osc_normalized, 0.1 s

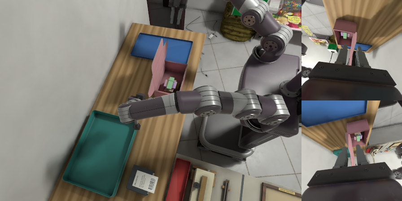R 571 -259 285, -1 62 -79, -100 -1 0, 28. L 570 262 286, 0 -61 -79, 100 0 0, 28. Base. Camera 357 572 1056, 22 -37 -90, -94 -32 -11

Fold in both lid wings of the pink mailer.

[0.011, 0.002, -0.006, 0.000, 0.000, 0.000, 0.40, 0.011, 0.002, -0.006, 0.000, 0.000, 0.000, 0.40, 0.004, 0.000, 0.000]
